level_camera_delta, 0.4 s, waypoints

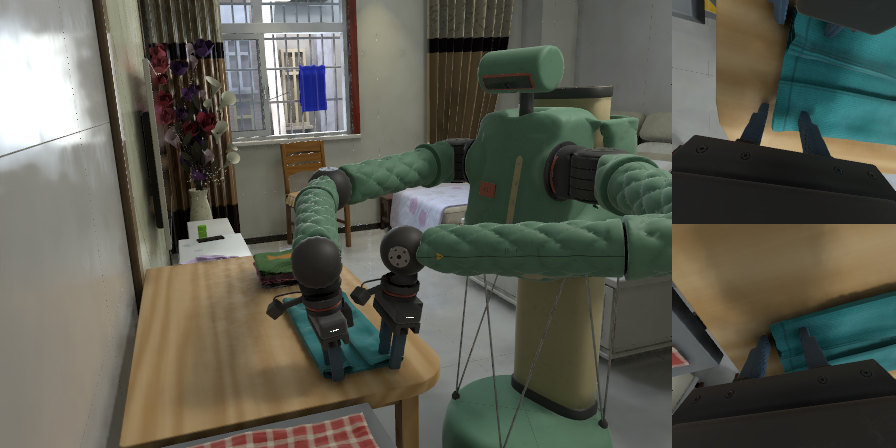R -26 477 865, 9 99 12, -29 -9 95, 42. L 78 477 896, -15 99 5, -28 -9 96, 42. Camera 493, -1 24 97, 100 5 0

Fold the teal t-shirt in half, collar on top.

R500501500500500500501 L499501500500500500501
